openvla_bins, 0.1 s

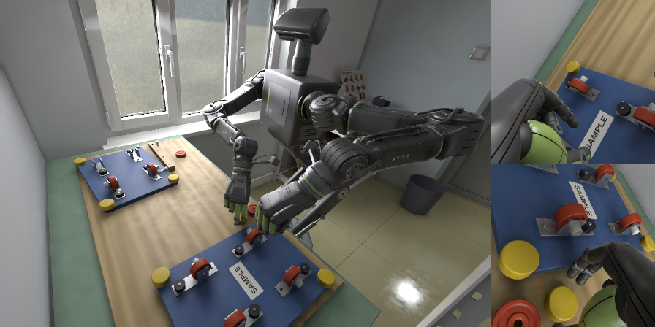R -14 168 736, -9 85 52, -12 51 -85, 55, tips 15 11 124, 24 82 125, 6 82 125, -10 40 66, -22 39 60. L 61 151 511, -8 85 52, 99 0 16, 14, tips 15 -26 124, 15 -67 125, 6 -44 74, -9 -40 66, -21 -39 59. Base. Camera 565, 8 -85 -52

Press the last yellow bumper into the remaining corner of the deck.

128 130 129 128 128 128 147 128 128 128 128 128 128 128 128 128 128 128 128 128 128 128 128 128 128 128 128 128 38 128 128 128 128 128 128 128 128 128 128 128 128 128 128 128 128 128 128
